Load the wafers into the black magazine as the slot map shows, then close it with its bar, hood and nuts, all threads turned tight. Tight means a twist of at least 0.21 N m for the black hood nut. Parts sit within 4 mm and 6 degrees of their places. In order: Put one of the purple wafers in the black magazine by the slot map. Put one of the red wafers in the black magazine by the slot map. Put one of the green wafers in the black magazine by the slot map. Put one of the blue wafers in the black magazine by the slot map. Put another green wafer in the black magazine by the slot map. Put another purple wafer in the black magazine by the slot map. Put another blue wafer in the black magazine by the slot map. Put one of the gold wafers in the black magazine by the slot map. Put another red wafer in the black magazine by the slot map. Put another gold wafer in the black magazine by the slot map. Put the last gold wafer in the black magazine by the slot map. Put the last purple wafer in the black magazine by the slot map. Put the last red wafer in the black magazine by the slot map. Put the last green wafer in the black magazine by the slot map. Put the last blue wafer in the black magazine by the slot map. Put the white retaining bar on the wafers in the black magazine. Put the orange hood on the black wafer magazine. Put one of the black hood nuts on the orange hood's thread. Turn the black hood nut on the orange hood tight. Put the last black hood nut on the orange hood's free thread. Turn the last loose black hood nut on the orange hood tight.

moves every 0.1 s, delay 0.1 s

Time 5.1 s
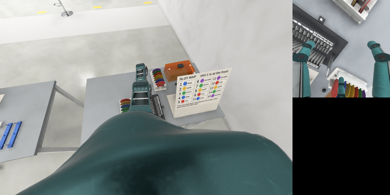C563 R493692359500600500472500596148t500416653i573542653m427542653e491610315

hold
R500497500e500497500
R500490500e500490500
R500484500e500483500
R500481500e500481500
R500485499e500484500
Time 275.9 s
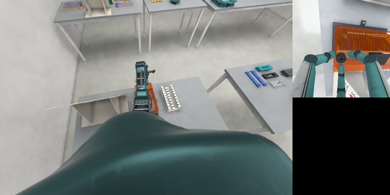C563 R491681375496599484479483404036t500474652i523513652m478513653e492625301

Rt500505500i496497500m505497500
Rt500505500i496497500m505497500
Rt500505500i496497500m505497500
Rt500499500i496497500m501500500
Rt500503499i498499499m504498498
Rt500507497i493496496m509495495
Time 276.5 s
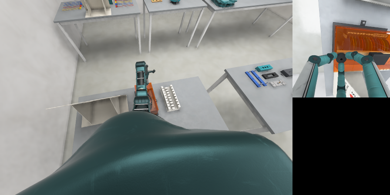C563 R491681375496599484479483404025t500478653i518511653m482510653e492625301

Rt500512495i489493494m514492493
R500500500500501500500t500509496i491495495m511493494
R501500500500510500500i491495496m511494495
R501500499499522500500
R501500499499536500500
R501500499500546500500
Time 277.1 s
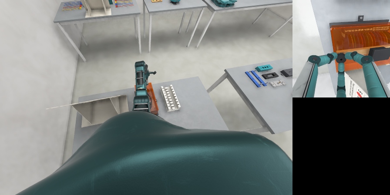C563 R491681375492598484458482411024t500479652i517510652m483510653e492625302

R500500498500551500500
R500500498500552500500t500510496i489494495m513492494
R500500499499552500500t500511495i488493494m514491492
R500500499499552500500m515491492
R499500499499552499500t500511495m515491492
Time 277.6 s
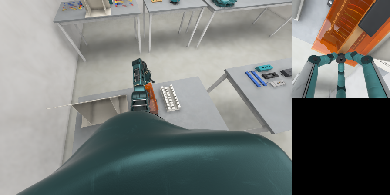C563 R491681374482598499402482492024t500480652i517510652m483510652e490619308

R499500499500551499500
R499500499500551500500
R499500499500552501500
R499500499500552501500
R499500500500552500500
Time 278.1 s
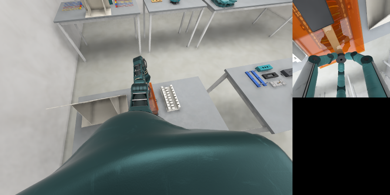C563 R491682374488598513430482570023t500480652i517510652m483510652e490612313

R499500500499552500500
R499500500499551501500
R499500500500552501500
R499500500500552500500
R499500501500552500500
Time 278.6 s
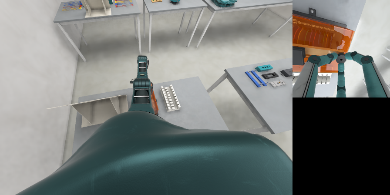C563 R491682374505598517527482595023t500480652i517510652m483510652e493607317

R499500501500552500500
R500500501501552501500
R500500501501552501500
R500500501500552500500
R500500501500552500500
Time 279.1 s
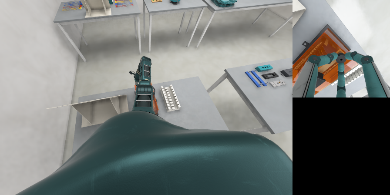C563 R491682374517598506593482532023t500480652i517510652m483510652e496615311

R501500501500552500500
R501500501501552500500
R501500501501552500500
R501500500500552500500t500511496i487493494m514490493
R501500500500551500500i487493494m515490492
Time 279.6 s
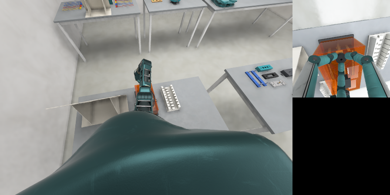C563 R491682375515598491584483449023t500480652i517510652m483510652e496621305

R501500500500550500500i487493494m514490493
R501500500501541500500i488493494m515490492
R501500500501530500500m514490492
R500500500500516500500t500509496i490495495m513491493
Rt500508497i492496496m511492494
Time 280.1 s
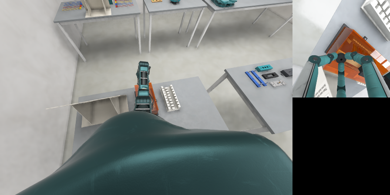C563 R491682375504599484528483406023t500480652i517510652m483510653e494625302

Rm510492495
Ri491496496m510492495
Rt500506498i493497497m508494496
R500500499500499499500t500502499i498499499m503498499
R500500499500496499500t500499500i501500500m499500500
R500498499500489500500t500499500i501501500m499501500
